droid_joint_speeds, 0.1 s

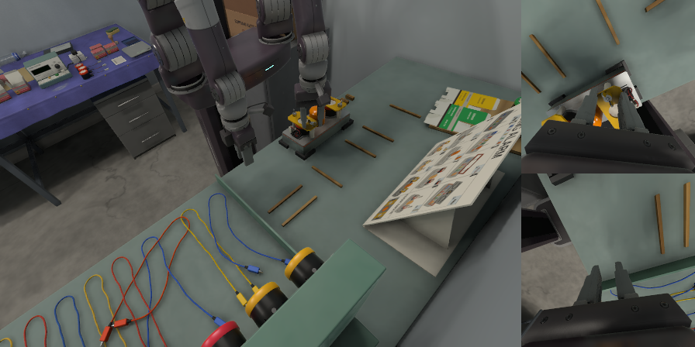R joints 3 10 39 114 1 17 95, 341 -203 100, 0 0 -100, 99 -14 0, 27. L joints -27 20 33 99 -1 28 167, 384 27 111, 0 1 -100, -65 -76 -1, 37. Torso joints 766. Base. Camera 807 -448 618, -56 34 -75, 64 76 -13

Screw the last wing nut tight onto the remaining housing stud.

[0.00, 0.00, 0.00, 0.00, 0.00, 0.00, 0.00, 0.72, 0.00, 0.00, 0.00, 0.00, 0.00, 0.00, 0.00, 1.00, 0.000, 0.000, 0.000, 0.00]
